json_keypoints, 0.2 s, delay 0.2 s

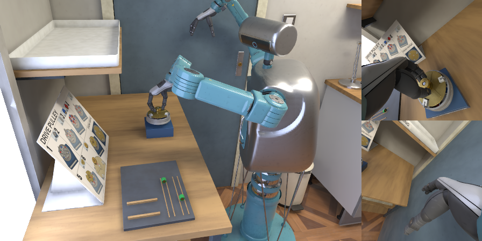R 417 -366 383, 0 0 -100, 100 0 0, 96, tips 15 -12 123, 21 106 124, 4 106 125. L 546 55 128, 0 0 -100, -81 -58 0, 25, tips 14 -25 125, 23 -66 126, 7 -65 126. Base. Camera 215 1153 694, 17 -86 -48, -98 -21 2
{"right": {"points": [417.5, -365.8, 503.0, 359.5, -365.9, 383.0, 475.5, -365.9, 382.9], "thumb": [15.0, -12.0, 123.1], "index": [21.2, 105.6, 124.3], "middle": [4.0, 106.3, 125.3]}, "left": {"points": [545.6, 55.0, 247.5, 527.6, 41.7, 127.5, 564.4, 68.0, 127.6], "thumb": [14.3, -25.5, 125.2], "index": [23.4, -66.1, 125.6], "middle": [6.6, -65.3, 126.0]}, "base": [0.0, 0.0, 0.000]}

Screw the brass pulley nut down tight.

{"right": {"points": [417.6, -365.6, 503.2, 359.5, -365.5, 383.2, 475.5, -365.6, 383.1]}, "left": {"points": [545.8, 54.5, 246.9, 535.2, 46.7, 126.8, 556.2, 63.6, 126.9], "thumb": [17.2, -50.7, 117.1], "index": [22.2, -55.6, 122.9], "middle": [5.7, -54.4, 121.6]}, "base": [0.1, 0.0, 0.000]}
